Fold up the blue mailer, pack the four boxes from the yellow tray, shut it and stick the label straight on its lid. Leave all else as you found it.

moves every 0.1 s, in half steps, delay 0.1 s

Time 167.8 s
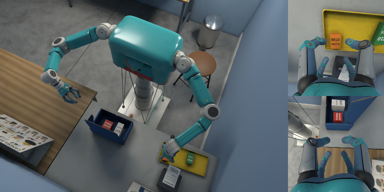C564 R396809394557576469421539453044t500471623i528500623m500529623r471500623e366787481 L542839313499600500586500550064t500539623i539500623m500461623r461500623e597778360

L501498502
hold
L500518504
L501554511
L501574513
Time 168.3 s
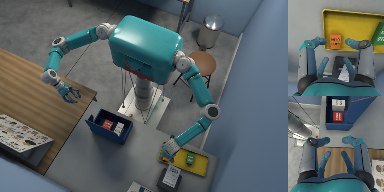C564 R396809394557576469421539453044t500471623i528500623m500529623r471500623e366787480 L542840314500600500586500550064t500539623i539500623m500461623r461500623e597779360

L501566506
L501544502t500499500i498500500m500502500r502500499
L500518500500502500500t500495499i493500499m500507499r508500498
L499500498t500499500i499500500m500501500r502500499
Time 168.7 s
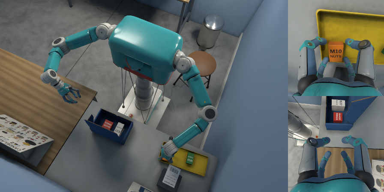C564 R396809394557576469421539453044t500471623i528500623m500529623r471500623e366787480 L542854315500600500586500550064t500539623i539500623m500461623r461500623e596786361

L498496496t500496499i494500499m500506499r506500499
L498496496t500499501i500500501m500500501r500500501
L498496496t500498500i496500500m500504500r504500500
Lt500495500i492500499m500508499r508500499
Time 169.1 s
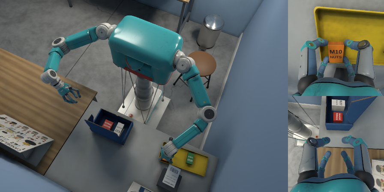C564 R396809394557576469421539453044t500471623i528500623m500529623r471500623e366787480 L541855314500600500587500550056t500535622i534500622m500466622r466500622e595786361

L500498500t500494499i490500498m500509498r509500498
Lm500509498r509500498
Lt500494498i490500497m500510497r510500497
Lm500510497
Lr510500497
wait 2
L501454502
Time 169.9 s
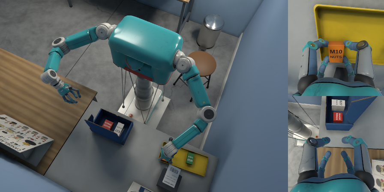C564 R396809394557576469421539453044t500471623i528500623m500529623r471500623e366787480 L541855314500600500587500550051t500533622i531500622m500468622r468500622e594786361

L499410503
L488394512
L472406530
L446438555500502500500
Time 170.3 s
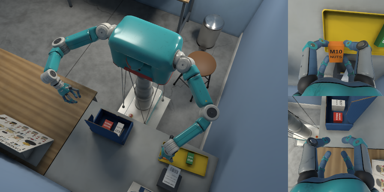C564 R396809394557576469421539453044t500471623i528500623m500529623r471500623e366787480 L540840315500600500587500550051t500533622i531500622m500468622r468500622e596780360

L422470580500506500500e474494487
L412490591500506500500
L409496594502506499500
L411498593502506499500
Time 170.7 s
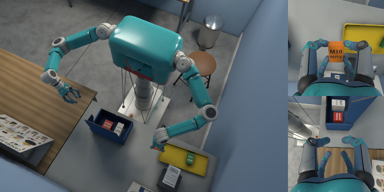C564 R396809394557576469421539453044t500471623i528500623m500529623r471500623e366787480 L525832330500600500588500547051t500533622i531500622m500468622r468500622e592778358

L411496593500506500500
L410496596501506502500
L409496594501506502500
L411496593
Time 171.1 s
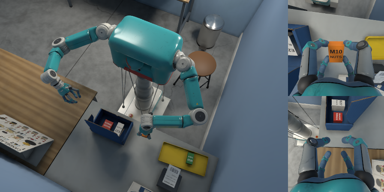C564 R396809394557576469421539453044t500471623i528500623m500529623r471500623e366787480 L505832349500600500590500543051t500533622i531500622m500468622r468500622e577783355

L409498590500504500500
L404498574500506500500
L399498553500506500500
L408502507500506500500
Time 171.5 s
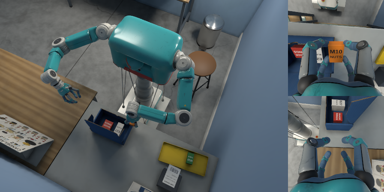C564 R396809394556576469421539453044t500471623i528500623m500529623r471500623e366787480 L485832367500600501592500540051t500533622i531500622m500468622r468500622e556787355

L422504465
L432504439499504503500
L441504437
L466500458
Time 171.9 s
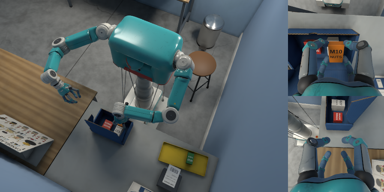C564 R396809394556576469421539453044t500471623i528500623m500529623r471500623e366787480 L467834363500600501593500537051t500533622i531500622m500468622r468500622e539785359

hold
L502496499
hold
L501502502
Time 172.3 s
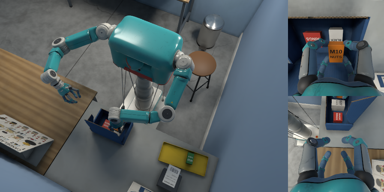C564 R396809394556576469421539453044t500471623i528500623m500529623r471500623e366787480 L463834357499600500593500536051t500533622i531500622m500468622r468500622e535784360

L501524502
L501546502
L501546502
L501532502t500496499i493500498m499507498r508500498
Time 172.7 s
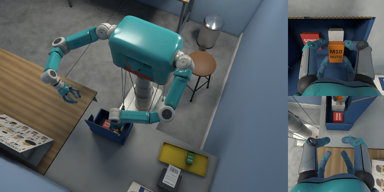C564 R396809394557576469421539453044t500471623i528500623m500529623r471500623e366787480 L463839357499600500593500536051t500533622i531500622m500468622r468500622e535787361

L501514502t500499500i498500500m500503500r503500500
Lt500501500i501500500m500499500r499500500
Lt500502500i502500500m500498500r498500500
Lt500503500i503500500m500497500r497500500
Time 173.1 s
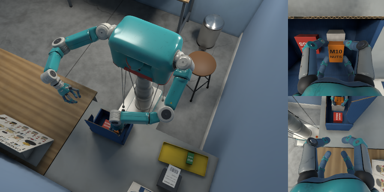C564 R396809394557576469421539453044t500471623i528500623m500529623r471500623e366787480 L463844357499600500593500536054t500534622i533500623m500467623r467500623e535789362

Lt500504500i504500500m500496500r496500500
hold
Li504500500m500497500r497500500
hold
Lt500501500m500498500r498500500
Lt500501501i502500501
Lr498500501
hold
Lm500499501
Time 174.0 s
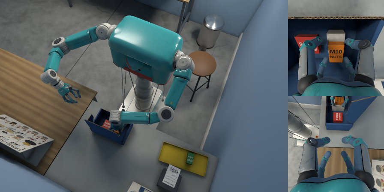C564 R396809394557576469421539453044t500471623i528500623m500529623r471500623e366787480 L463844357499600500593500536064t500539623i540500623m500461623r460500623e535789362

hold
L501490502t500504500i504500500m500496501r497500500
L498450510t500507500i507500500m500493500r493500500e496472491
L497410521t500507500
L496418554500498500500
L507454578500494500500
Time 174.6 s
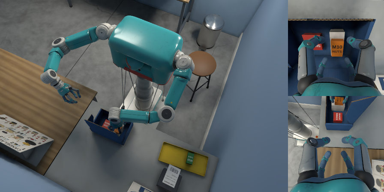C564 R396809394557576469421539453044t500471623i528500623m500529623r471500623e366787480 L462835359499600500593501536075t500544623i544500624m500456623r456500623e535784360

L550482541
L594492485502496499500
L618498451502496499500
L619500443
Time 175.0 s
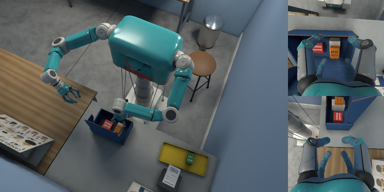C564 R396809394557576469421539453044t500471623i528500623m500529623r471500623e366787480 L472829367499600500592501539079t500546623i546500623m500454623r454500623e543784357

L616498445500498500500
L616498445500496500500
L617498442
L615498443501498497500e610474509
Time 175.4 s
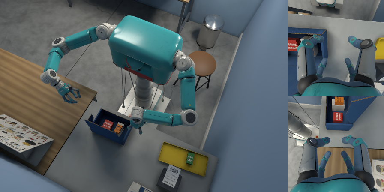C564 R396809394557576469421539453044t500471623i528500623m500529623r471500623e366787480 L497829355499600500591501541079t500546623i546500623m500454623r454500623e570784354

L613498444501498497500
L615498443500496500500
L617500442
L617500442500498500500
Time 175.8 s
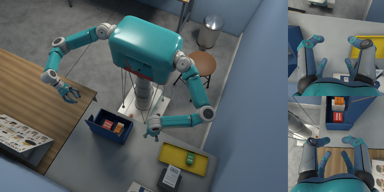C564 R396809394557576469421539453044t500471623i528500623m500529623r471500623e366787480 L522829342500600501590500543079t500546623i546500623m500454623r454500623e593778358

L615500443500496500500
L614500441
L611508440
L605516441499498498500
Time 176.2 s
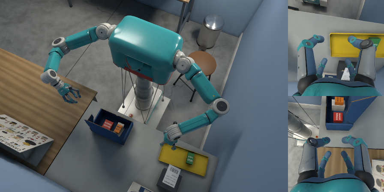C564 R396809394557576469421539453044t500471623i528500623m500529623r471500623e366787480 L547830330499600501589500545079t500546623i546500623m500454623r454500623e610772366

L599524442
L593528440500498500500
L593532440500498500500
L586530443
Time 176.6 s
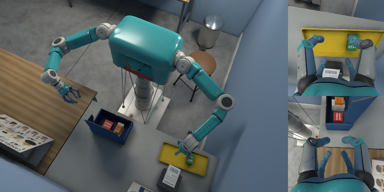C564 R396809394557576469421539453044t500471623i528500623m500529623r471500623e366787480 L568835317499600501589500546079t500546623i546500623m500454623r454500623e616770371

L553520467
L517506490
L502498499497498499500
hold
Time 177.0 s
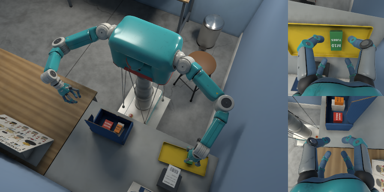C564 R396809394557576469421539453044t500471623i528500623m500529623r471500623e366787480 L580839309499600501588500547079t500546623i546500623m500454623r454500623e616772371

L501496502500500500500
hold
hold
hold
hold
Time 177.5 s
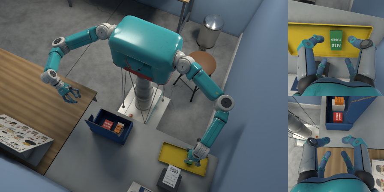C564 R396809394557576469421539453044t500471623i528500623m500529623r471500623e366787480 L580839309500600501588500547079t500546623i546500623m500454623r454500623e616772371

hold
L498498501
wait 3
L501532502
L501566502e489526496
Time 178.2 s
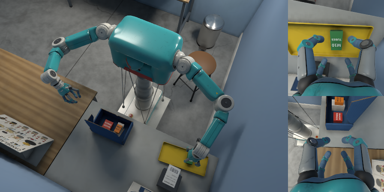C564 R396809394557576469421539453044t500471623i528500623m500529623r471500623e366787480 L580839309500600501588500547079t500546623i546500623m500454623r454500623e616772371

L502572504
L503552501
L501530502
hold
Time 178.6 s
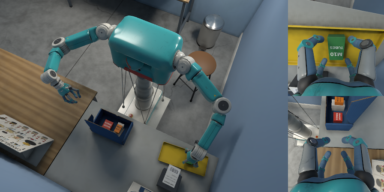C564 R396809394557576469421539453044t500471623i528500623m500529623r471500623e366787480 L580853309500600501588500547079t500546623i546500623m500454623r454500623e614778370

hold
L501496502t500496500i496500500m500504500r504500500
Lt500495500i495500500m500505500r505500500
Lt500495500
Lt500495500i495500500m500505500r505500500
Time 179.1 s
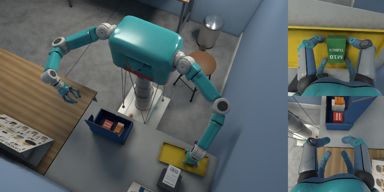C564 R396809394557576469421539453044t500471623i528500623m500529623r471500623e366787480 L580854309500600501588500547074t500543623i544500623m500456623r456500623e613779370

Lt500495500i495500500m500505500r505500500
Lt500495500i495500500m500505500r505500500
Lt500495500i495500500m500505500r505500500
Lt500495500i494500500m500505500r505500500
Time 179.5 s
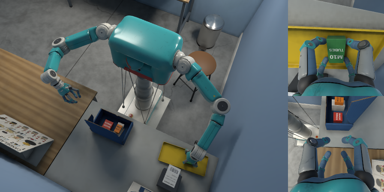C564 R396809394557576469421539453044t500471623i528500623m500529623r471500623e366787480 L580854309500600501588500547063t500538623i539500624m500462623r461500623e613779370

Lt500494500i494500500m500505500r505500500
Lt500499500i498500500m500501500r502500500
Lt500495498i493500498m500507498r507500498
Lt500492497i488500496m500512496r512500496
Lt500489497i485500496m500515496r515500496
hold
Lm500513497r513500497
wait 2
L500450500
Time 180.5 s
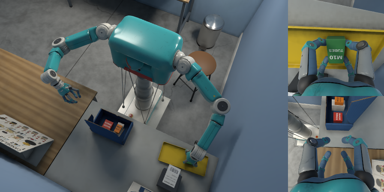C564 R396809394557576469421539453044t500471623i528500623m500529623r471500623e366787480 L580854309500600501588500547055t500534623i535500623m500466623r466500623e613779370

L497406503
L480390514
L455408531500502500500
L423442553
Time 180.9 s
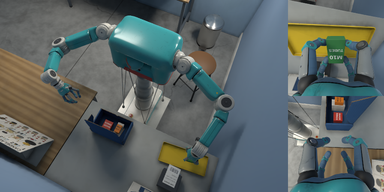C564 R396809394557576469421539453044t500471623i528500623m500529623r471500623e366787480 L577837311500600500588500547055t500534623i535500623m500466623r466500623e616772371

L398478571500502500500
L385494576500504500500
L384496577
L383498580503504501500
